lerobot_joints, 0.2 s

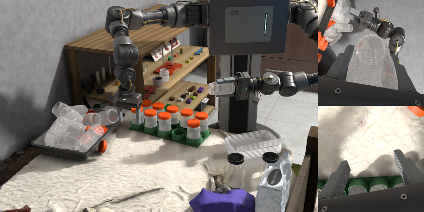R joints 105 61 -126 89 -67 8 -44, 487 -528 148, -1 1 -100, -33 -94 0, 72. L joints 63 19 -100 109 14 -8 161, 443 -154 268, 17 -99 0, 20 3 98, 54. Torso joints 497. Base. Camera 1943 -280 923, -90 -7 -44, -6 100 -5
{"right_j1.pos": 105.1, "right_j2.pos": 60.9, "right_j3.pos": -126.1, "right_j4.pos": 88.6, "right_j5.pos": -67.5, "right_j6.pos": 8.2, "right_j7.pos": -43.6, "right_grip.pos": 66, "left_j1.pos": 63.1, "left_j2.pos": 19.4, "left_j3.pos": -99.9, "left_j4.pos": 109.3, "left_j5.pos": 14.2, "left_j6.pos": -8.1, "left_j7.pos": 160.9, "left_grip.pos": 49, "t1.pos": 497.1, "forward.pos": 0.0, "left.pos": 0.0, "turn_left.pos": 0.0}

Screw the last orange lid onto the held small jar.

{"right_j1.pos": 102.1, "right_j2.pos": 61.6, "right_j3.pos": -126.4, "right_j4.pos": 79.4, "right_j5.pos": -65.6, "right_j6.pos": 10.3, "right_j7.pos": -62.3, "right_grip.pos": 66, "left_j1.pos": 63.3, "left_j2.pos": 19.4, "left_j3.pos": -99.8, "left_j4.pos": 109.5, "left_j5.pos": 14.1, "left_j6.pos": -8.2, "left_j7.pos": 161.1, "left_grip.pos": 41, "t1.pos": 494.8, "forward.pos": 0.0, "left.pos": 0.0, "turn_left.pos": 0.0}
